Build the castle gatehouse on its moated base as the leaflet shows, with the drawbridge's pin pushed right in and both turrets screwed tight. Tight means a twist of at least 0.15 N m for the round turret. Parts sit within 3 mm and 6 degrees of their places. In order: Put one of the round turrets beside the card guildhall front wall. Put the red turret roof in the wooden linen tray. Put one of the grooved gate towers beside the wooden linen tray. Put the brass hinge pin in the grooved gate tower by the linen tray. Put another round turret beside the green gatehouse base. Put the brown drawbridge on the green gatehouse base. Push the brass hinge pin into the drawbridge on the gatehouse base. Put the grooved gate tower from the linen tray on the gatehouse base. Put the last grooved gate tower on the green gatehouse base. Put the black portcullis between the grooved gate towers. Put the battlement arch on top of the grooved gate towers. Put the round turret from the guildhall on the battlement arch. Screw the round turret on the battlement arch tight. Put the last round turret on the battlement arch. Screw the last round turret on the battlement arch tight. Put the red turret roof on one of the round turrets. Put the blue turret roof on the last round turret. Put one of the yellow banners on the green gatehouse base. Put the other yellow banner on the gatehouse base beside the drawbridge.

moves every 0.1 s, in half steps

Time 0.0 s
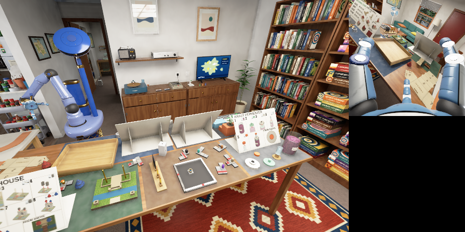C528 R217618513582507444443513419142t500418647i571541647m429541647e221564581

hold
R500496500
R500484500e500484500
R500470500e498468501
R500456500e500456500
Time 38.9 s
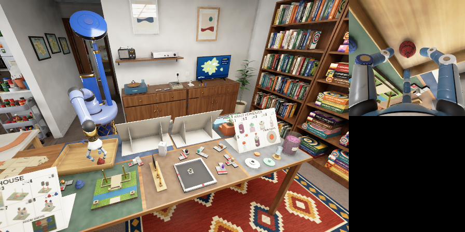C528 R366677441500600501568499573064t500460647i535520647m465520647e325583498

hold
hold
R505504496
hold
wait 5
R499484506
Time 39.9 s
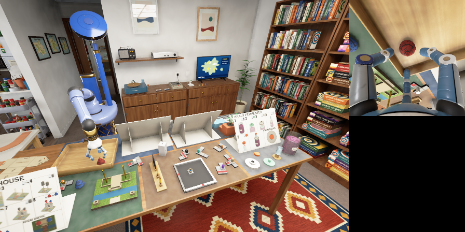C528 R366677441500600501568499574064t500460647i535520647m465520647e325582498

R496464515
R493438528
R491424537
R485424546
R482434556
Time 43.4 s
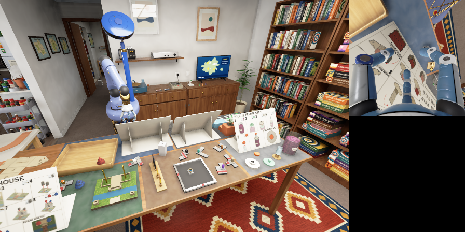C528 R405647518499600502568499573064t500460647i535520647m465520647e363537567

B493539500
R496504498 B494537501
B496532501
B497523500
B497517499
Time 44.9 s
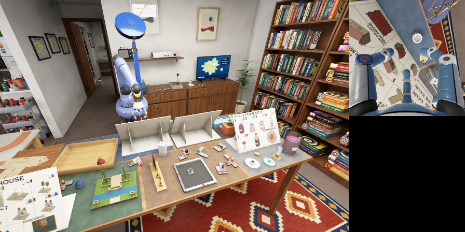C528 R424647527499600502569499573064t500460647i535520647m465520647e380538575

R538512527496526491500t500493500i506504500m494503500
R561518544492540483500
R577524555493550478500m497502500
R583528560494556475500
R584528562495558474500
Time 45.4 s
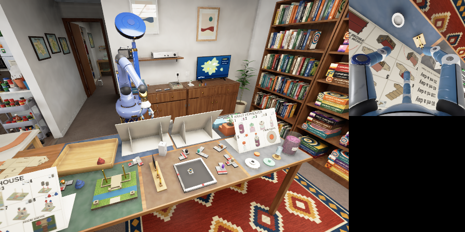C528 R442652540515599493591489539077t500453647i540524647m460523647e384536580

R584526562498558471500
R584526562501558469500
R583528560504556469500
R582530559506554468500
R583538560507554467500
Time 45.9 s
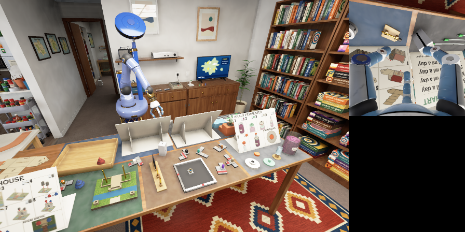C528 R464659555534593484593464490078t500453647i540524647m460524647e396537586

R579544558507552467500
R563546547508542471500
R542538529506530478500
R518524511503516488500
hold
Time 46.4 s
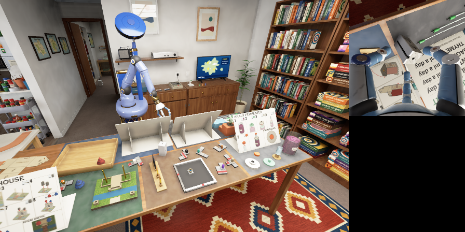C528 R476667564545586478578450463078t500453647i540524647m460524647e413542594

hold
R500502500500500500500
hold
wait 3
R498502501
R495502504
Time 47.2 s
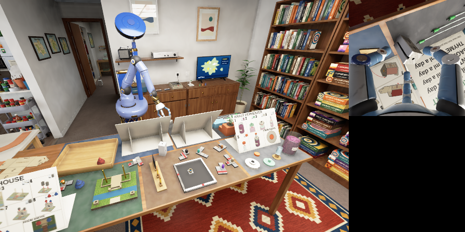C528 R476667564545586478578450463078t500453647i540524647m460524647e413542594

hold
hold
hold
hold
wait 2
R510514490502502499500
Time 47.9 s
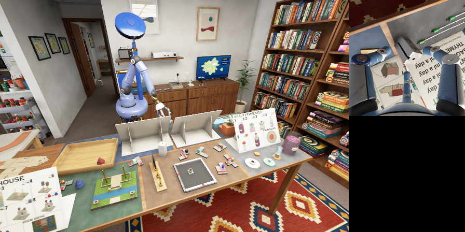C528 R475667564545586478578450463078t500453647i540524647m460524647e413542594

R519528478502504499500
R525536474
R524536475500502500500
R518530481502502499500
R513524488
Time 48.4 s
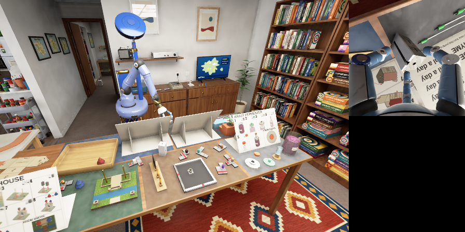C528 R481675558545587478576450459078t500453647i540524647m460524647e420548588

R508520494
R506518498
R504512499
R502506499
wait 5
Ri493495500m506496501
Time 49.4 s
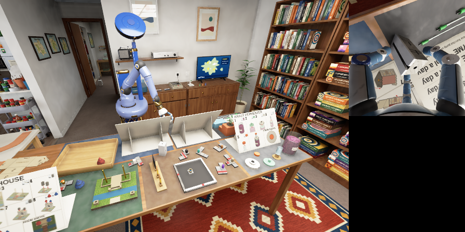C528 R482678558545586478576450460078t500453647i540524647m460524647e422551586

Ri496497502m504497502
Ri496497502m504497502
Ri496498502m504498502
Ri495498502m505498502
Ri495498502m505498502
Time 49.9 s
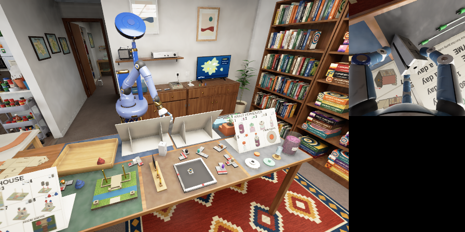C528 R482678558545586478576450460068t500453647i534520649m465520649e422551586

Ri496497502m504497502
Ri495497501m505497501
Ri494496501m505497501
Ri493496500m506497501
Ri492496499m507496500
hold
Ri493497499m507497499
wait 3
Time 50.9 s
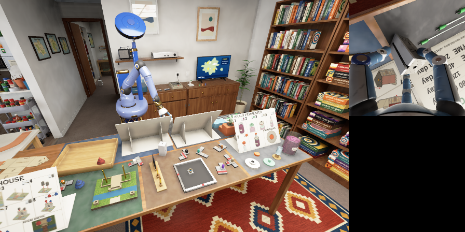C528 R482678558546586478576449460062t500453647i531517652m469517652e422551586

R500486500500502500500
R500462500501504502500
R500426500502508503500
R500400500502512503500
R500388500504516502500
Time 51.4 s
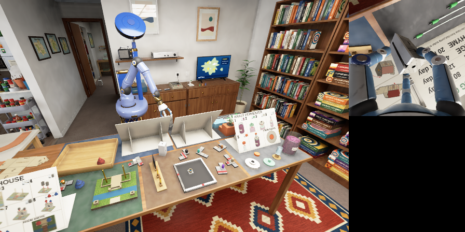C528 R482664558543587477575451455061t500453647i531515652m468516652e414543593

R500386500504516502500
R502388499504516505500
R502388499504516505500
R502388499502518503500
R500386497502518503500
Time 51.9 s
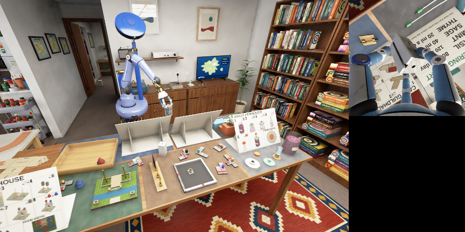C528 R482634558538589475569455444061t500453647i531515652m468516652e399534605

R500386497502516503500
R500388497502516503500
R500390497502516503500
R496394495502518503500
R485408486502518503500
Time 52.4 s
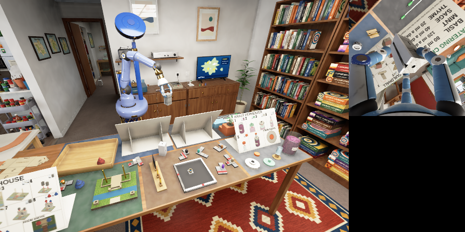C528 R482605558532591472561458433061t500453647i531515652m468516652e389531607

R469428476502516503500
R449450463501516502500
R433470451501516502500
R421488442502516503500
R412498436502516503500
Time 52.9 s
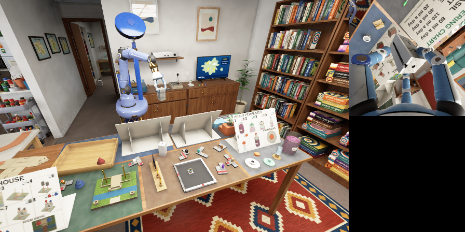C528 R467593547526592470552460424061t500453647i531515652m468516652e381530606

R411502435501516504500
R408502434501516504500
R408502434500516503500
R408502434501518502500
R409500436501518502500
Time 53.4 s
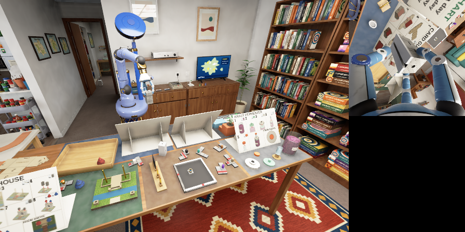C528 R444593529520593468541462417061t500453647i531515652m468516652e373529606

R411500435501516504500
R411502435500516503500
R411502435500516503500
R409502436500516503500
R408502434500516503500
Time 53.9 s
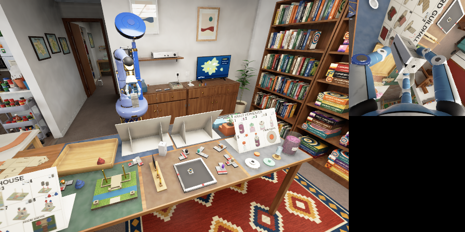C528 R420593512513593466529464412061t500453647i531515652m468516652e373530604

R409502433500516503500
R411500435498516501500
R411500435497516502500e537506472
R409500436497516502500
R412500436497516502500
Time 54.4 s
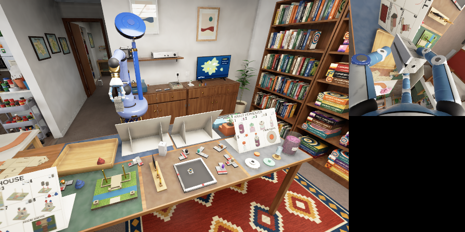C528 R396593494507593464517463409061t500453647i531515652m468516652e381531597

R408502434497518502500
R409502433497516502500
R411502435497516502500
R411502435497516502500
R411502435497516502500
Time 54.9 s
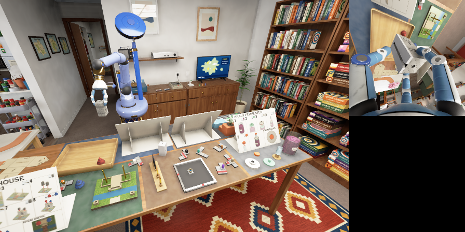C528 R372593476501593463504463407061t500453647i531515652m468516652e388537580

R409500433497516502500
R412502434497516502500
R411502435496516501500
R413504435494516502500
R420512440494516502500e463552431
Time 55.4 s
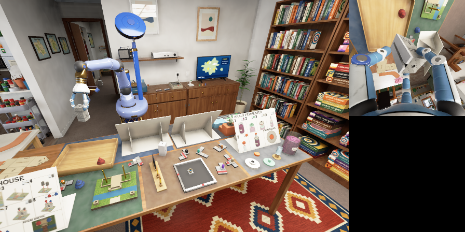C528 R348593459494592461491461408061t500453647i531515652m468516652e381549558

R430524447494516502500
R447544460494516502500
R461564472494516502500
R481586484494514502500
R492602493494514502500
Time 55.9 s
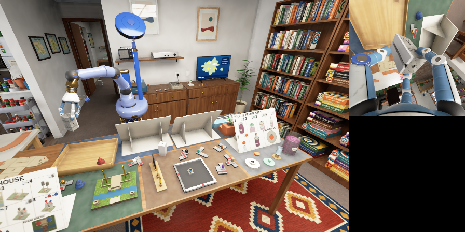C528 R335607449488591460479458412061t500453647i531515652m468516652e377558548

R502610499494516502500
R504612502496516501500
R506614501496516501500e533522487
R504616502494514502500e532528483
R504616502494514502500
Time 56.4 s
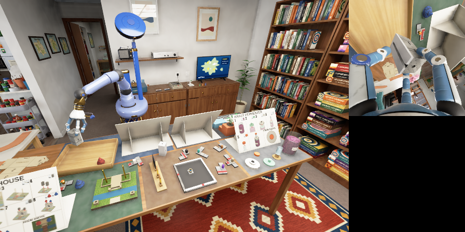C528 R335636448481589458467454417061t500453647i531515652m468516652e385564544

R504614502496514501500
R504614502494516499500
R503610500493514500500
R503590500494512502500
R503568500496508501500
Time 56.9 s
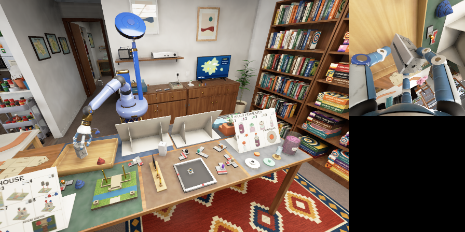C528 R335664448475587457457450425061t500453647i531515652m468516652e387574538

R504536502
hold
R501502502500500500500
hold
hold
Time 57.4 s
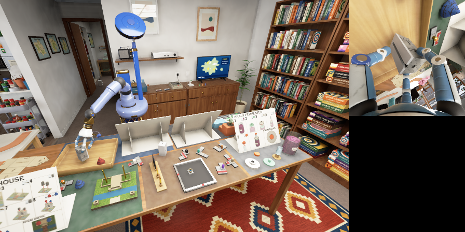C528 R335668449475587457455450426061t500453647i531515652m468516652e388576537

hold
hold
hold
hold
R498512497504500499500
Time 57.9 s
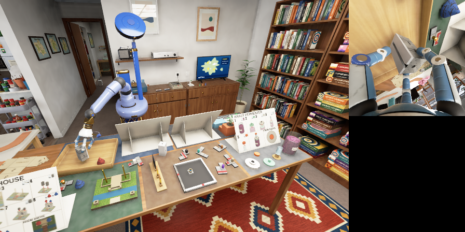C528 R335668449475587457455450426061t500453647i531515652m468516652e388576537

R496524495506500498500
R496530495508500497500
R498526497
R499520498503500498500
R500516500
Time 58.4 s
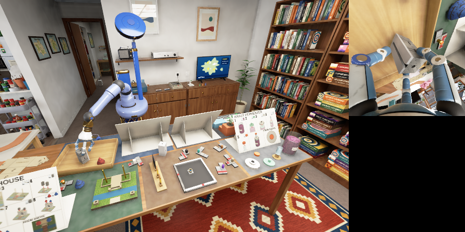C528 R335674448477589461454455423061t500453647i531515652m468516652e386581534

R502514499500500500500
R500512500e506508498
R500508500
R500504500
hold
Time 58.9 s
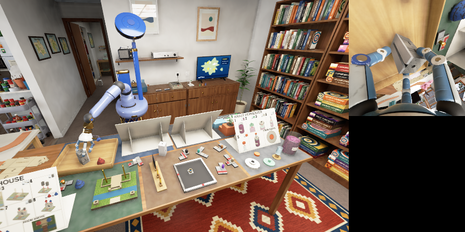C528 R335676448477589461454455423061t500453647i531515652m468516652e386583534

hold
Ri497500500m503499500
Ri499500500m501500500
Rt500499500i501500500m499501500
Rt500498500i501501499m499501499
Rt500497500i502502499m498502499
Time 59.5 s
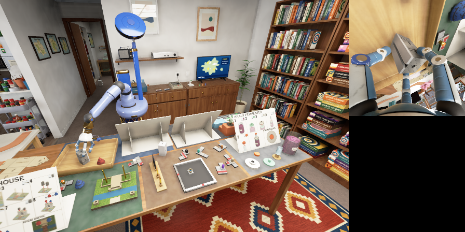C528 R335676448477589461454455423064t500452647i532515652m467516653e386583534

Rt500496500i503502499m498502499
Rt500492500i505504497m496504497
Rt500492500i505505496m496504496
Rt500496500i506505496m494505496
Rt500501499i503503497m497503497
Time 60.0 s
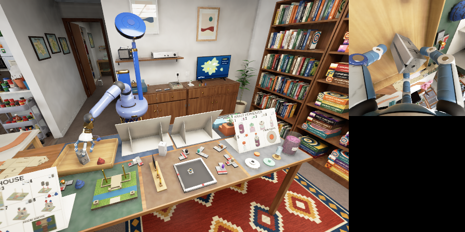C528 R335676448477589461454455423078t500444647i537520648m463520648e386583534

Rt500503500
Rt500504500i499500499m501500499
Rt500504500i499500500
Rt500505500m501500500
R501494502t500505500
R502480506t500505500
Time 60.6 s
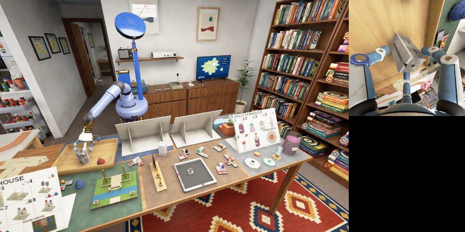C528 R335675448477589461454455423074t500452647i538521647m462522647e386583534

R503468508t500505500
R504464509t500505500
R504464509
R505464506
R504472505
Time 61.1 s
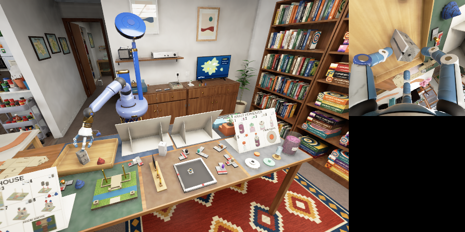C528 R336665450477589461455454423070t500457647i537521647m462522647e388576537

hold
R500500503
hold
R500502500
hold
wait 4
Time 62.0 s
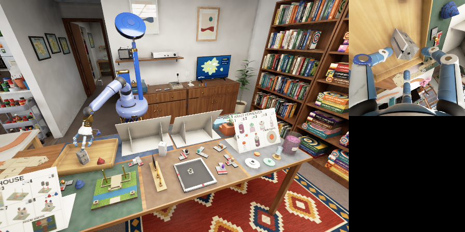C528 R336664450477589461455455423070t500457647i537521647m462522647e389575538

R500478500501498502500t500506500i495497500m505497500
R500452500502494506500t500511500i490495500m510494500
R501420502504488509500t500512500i489494500m511494500
R501400502507484512500t500512500i489494500m511494500
R498388501508482514500t500503499i497498499m504498499
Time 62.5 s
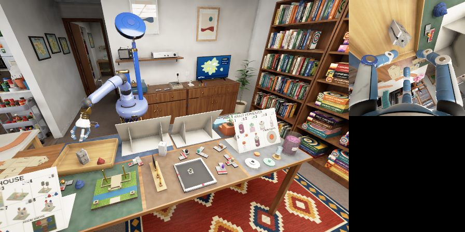C528 R336646450474589462466454418043t500471647i526515647m474515647e390569542

R500388500510482513500t500507498i491495497m509495497e506472521
R502386499511484514500t500502500i497498500m503498500
R503390500509484516500t500505499i494497499m505497499
R509398506508482514500t500499501i502501501m499501501
R519412516510482513500t500502499i498499499m503498499
